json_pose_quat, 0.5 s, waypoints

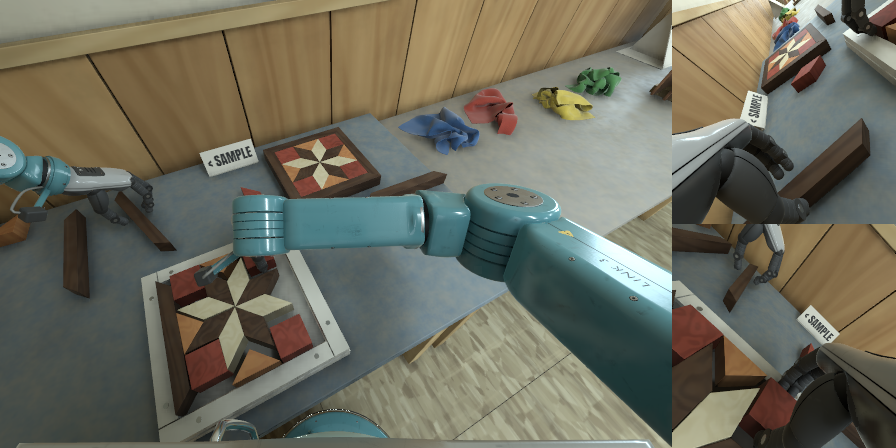R 433 149 49, 0 1 -100, 89 46 0, 48, tips 16 13 125, 21 76 126, 4 76 126. L 533 424 47, 0 1 -100, -75 66 1, 35, tips 15 -21 124, 21 -71 126, 4 -72 126. Base. Camera 142 0 517, 61 0 -80, 0 -100 0
{"right": {"position": [0.433, 0.149, 0.049], "rotation": [0.003, -0.521, -0.853, -0.001], "gripper": 0.048, "thumb": [0.016, 0.013, 0.125], "index": [0.021, 0.076, 0.126], "middle": [0.004, 0.076, 0.126]}, "left": {"position": [0.533, 0.424, 0.047], "rotation": [0.001, 0.414, -0.910, -0.003], "gripper": 0.035, "thumb": [0.015, -0.021, 0.124], "index": [0.021, -0.071, 0.126], "middle": [0.004, -0.072, 0.126]}, "base": [0.000, 0.000, 0.000]}

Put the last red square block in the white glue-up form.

{"right": {"position": [0.433, 0.149, 0.055], "gripper": 0.063, "thumb": [0.015, 0.006, 0.125], "index": [0.021, 0.085, 0.126], "middle": [0.004, 0.087, 0.126]}, "left": {"position": [0.533, 0.423, 0.032], "rotation": [0.000, 0.415, -0.910, -0.004], "gripper": 0.018, "thumb": [0.015, -0.028, 0.124], "index": [0.021, -0.060, 0.126], "middle": [0.004, -0.061, 0.126]}}
